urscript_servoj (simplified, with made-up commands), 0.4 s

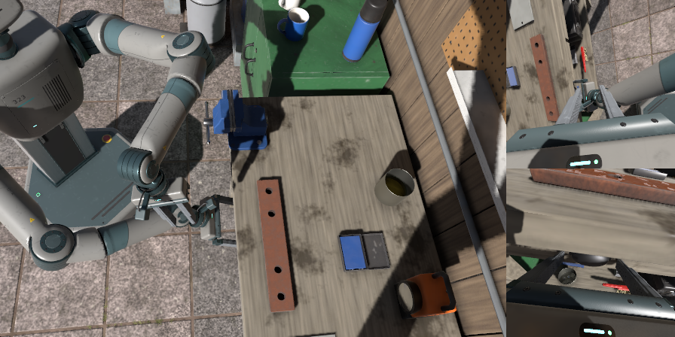R joints 82 8 -104 76 -141 29 -123, 784 178 34, 58 58 -57, 71 -71 0, 128. L joints 114 11 -98 83 93 -89 24, 687 2 290, 34 9 -94, -68 -67 -31, 44. Torso joints 553. Camera 967 -198 1326, -20 39 -90, 77 64 10
right: servoj([1.4267, 0.1341, -1.8084, 1.3284, -2.4546, 0.5050, -2.1469])
right: rq_move(0)
left: servoj([1.9941, 0.1858, -1.7029, 1.4517, 1.6298, -1.5477, 0.4245])
left: rq_move(168)
set_torso([0.553])

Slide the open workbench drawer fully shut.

right: servoj([1.4158, 0.1421, -1.7852, 1.3368, -2.4978, 0.5054, -2.1319])
left: servoj([1.9929, 0.1873, -1.7030, 1.4508, 1.6296, -1.5469, 0.4234])
